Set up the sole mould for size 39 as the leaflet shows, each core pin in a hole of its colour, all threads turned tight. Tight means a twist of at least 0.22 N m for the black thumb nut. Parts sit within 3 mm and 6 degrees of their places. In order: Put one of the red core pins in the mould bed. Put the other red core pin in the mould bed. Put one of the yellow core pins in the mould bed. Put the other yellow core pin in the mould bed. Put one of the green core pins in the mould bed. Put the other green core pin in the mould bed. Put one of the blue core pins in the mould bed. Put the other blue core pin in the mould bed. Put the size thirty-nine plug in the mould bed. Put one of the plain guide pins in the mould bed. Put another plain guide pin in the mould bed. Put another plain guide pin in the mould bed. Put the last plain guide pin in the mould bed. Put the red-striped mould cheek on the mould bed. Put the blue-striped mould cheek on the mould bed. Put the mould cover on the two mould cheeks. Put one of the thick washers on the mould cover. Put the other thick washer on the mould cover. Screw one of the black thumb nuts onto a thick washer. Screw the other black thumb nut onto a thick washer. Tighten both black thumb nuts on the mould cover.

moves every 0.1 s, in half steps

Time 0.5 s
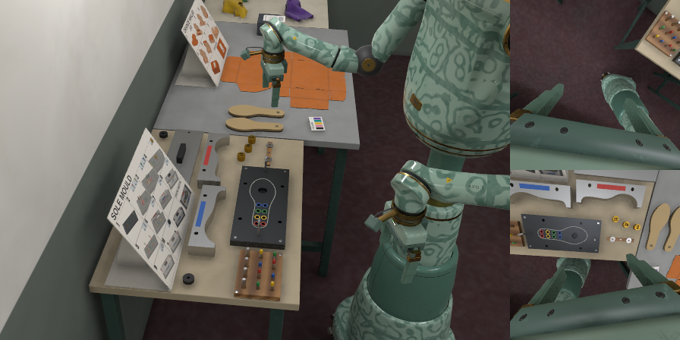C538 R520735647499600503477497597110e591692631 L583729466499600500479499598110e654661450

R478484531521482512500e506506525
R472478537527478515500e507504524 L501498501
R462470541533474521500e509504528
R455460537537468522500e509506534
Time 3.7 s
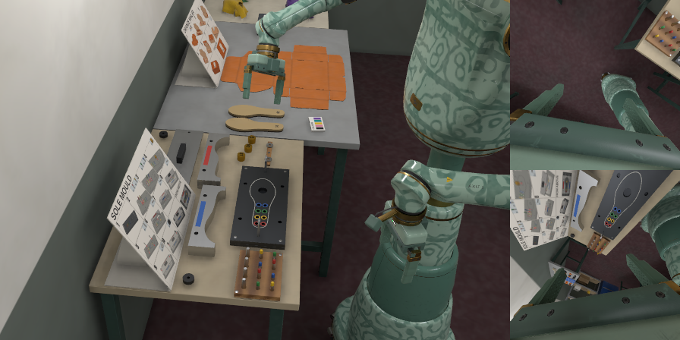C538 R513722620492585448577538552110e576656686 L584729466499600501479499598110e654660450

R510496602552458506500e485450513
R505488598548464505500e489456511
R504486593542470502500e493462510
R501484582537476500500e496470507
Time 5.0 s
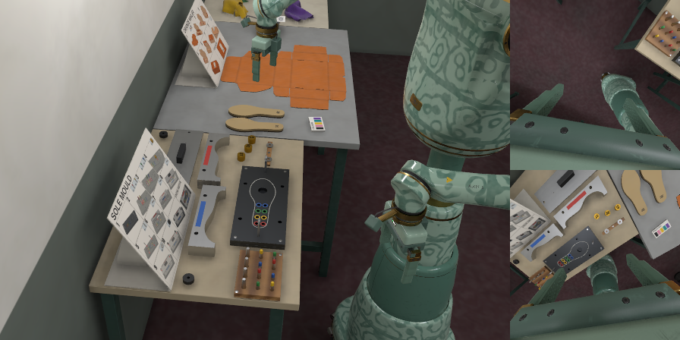C538 R515718655500600500546500589110e574642691 L584729466499600501479499598110e654660450

R500498497
hold
R500498500
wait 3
R503504500 L500504500
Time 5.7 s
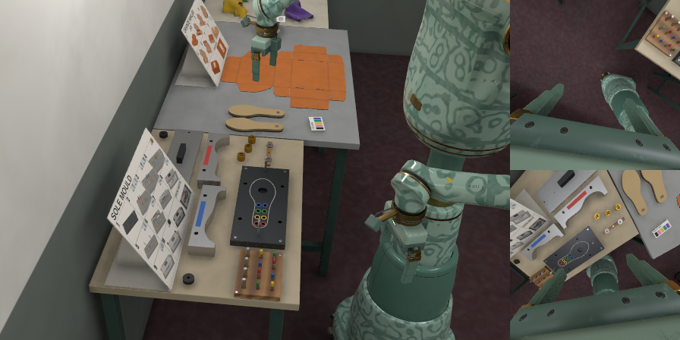C538 R515718655500600500546500589110e574642691 L584729466499600500479499598110e654660450

R501512499e500518500 L500512500e499506496
R500524500e500532500 L501524501e496512493
R501534501e503542500 L501534501e497522494
R500540500e501544499 L501538499e497528497
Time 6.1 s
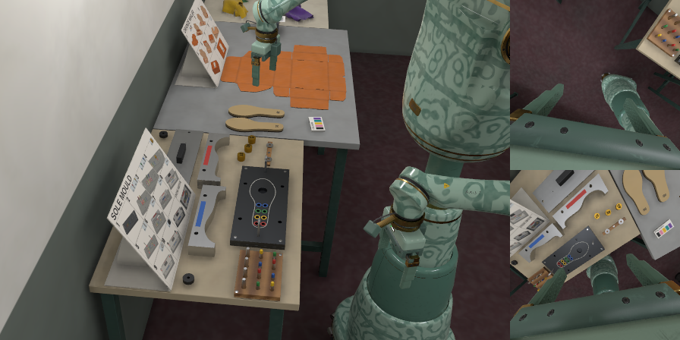C538 R515723655501600500546500589110e575648691 L583734466499600500479499598110e653663449

R500546500e500546497 L501546499e497534497
R500544500e501546499 L500546500e497536497
R500538500e500544500 L500538500e497536497
R500540500e500546500 L500540500e499536499
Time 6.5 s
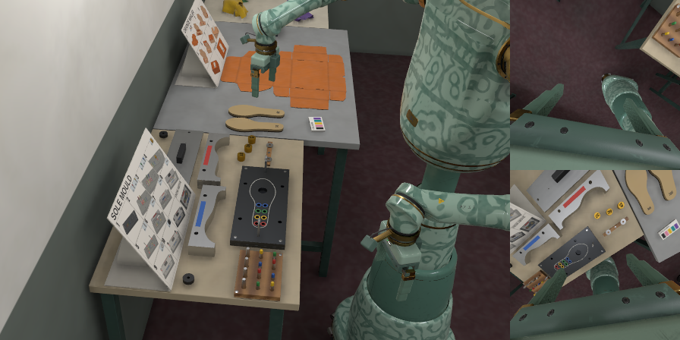C538 R515733655500600500546500589110e575658690 L583744466499600500479499598110e653671449

R501538501e501544501 L500538500e499534499
R503536500e501540501 L500534500e500532497
R500536500e500540500 L503536500e500534497
R500538500e500542500 L503538500e500534497
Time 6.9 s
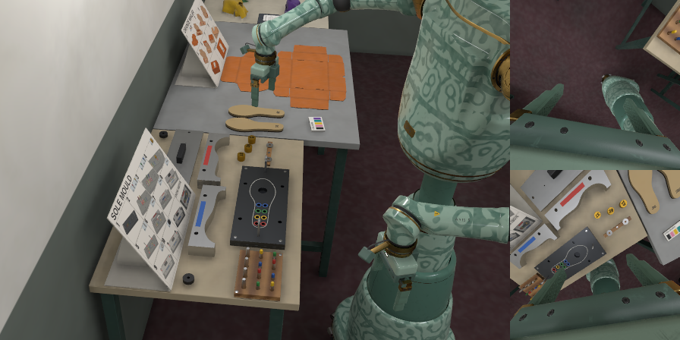C538 R515742655500600500546500589110e575668691 L584753466499600501479499598110e652679448

R501540501e500542500 L500540500e497536497
R501538501e499540501 L500538500e497536497
R500538500e499542501 L500538500e497536497
R500540500e500544500 L500540500e497538497
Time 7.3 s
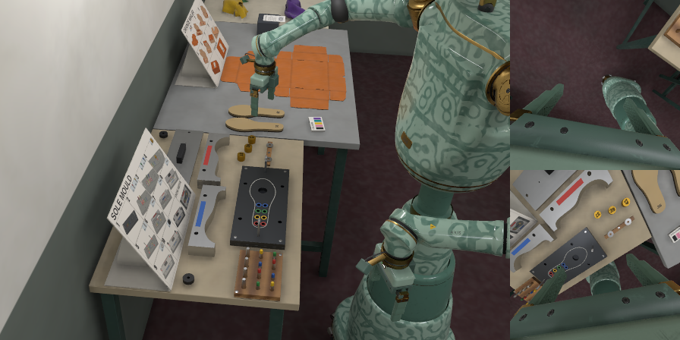C538 R515751655500600500546500589110e575677691 L584762466499600500479499598110e652687448

R500542500e500546500 L501542501e499538499
R500540500e500542500 L501540501e497536497
R503538500e499540501 L500536500e497534497
R501538501e499542501 L500538500e497536497
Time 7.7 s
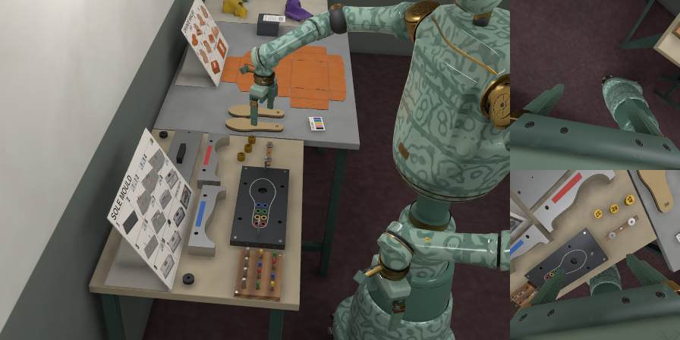C538 R515760655500600500546500589110e575686691 L584771466499600500479499598110e652695447

R500538500e499544501 L501538499e497534497
R500538500e499544501 L500538500e497534497
R501538499e499542501 L500538500e497536497
R501534499e499540501 L501534501e499532496
